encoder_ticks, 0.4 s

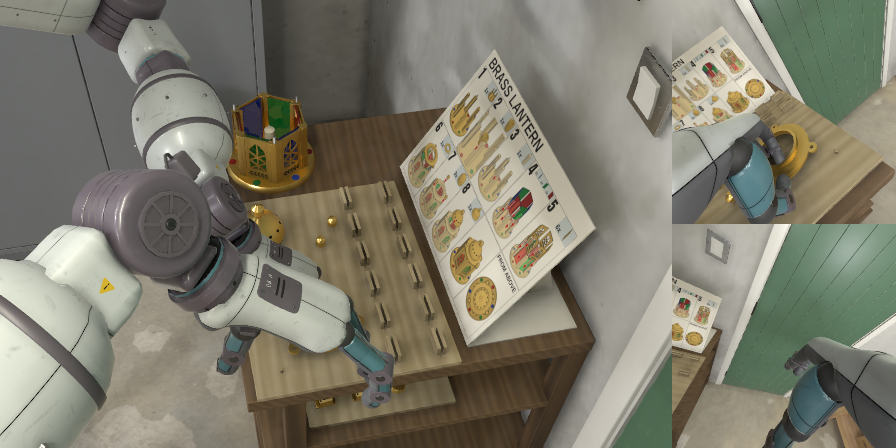R joints 79 97 -54 132 67 -81 64, 492 -488 429, 0 -1 -100, 90 -44 0, 119, tips 21 -14 152, 30 130 154, 6 130 155. L joints 73 19 -95 104 26 -75 79, 564 -155 31, -5 1 -100, -96 28 6, 8, tips 24 -38 133, 27 -77 136, 9 -56 78. Torso joints 543. Base. Camera 382 -878 1109, 22 62 -75, 95 -32 2
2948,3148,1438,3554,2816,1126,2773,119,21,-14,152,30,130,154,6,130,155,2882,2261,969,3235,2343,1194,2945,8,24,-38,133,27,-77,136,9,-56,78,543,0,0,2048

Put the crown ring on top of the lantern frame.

2947,3148,1437,3554,2815,1126,2773,119,21,-14,152,30,130,154,6,130,155,2890,2263,980,3250,2354,1179,2941,0,26,-50,128,29,-63,128,9,-56,78,543,0,0,2048
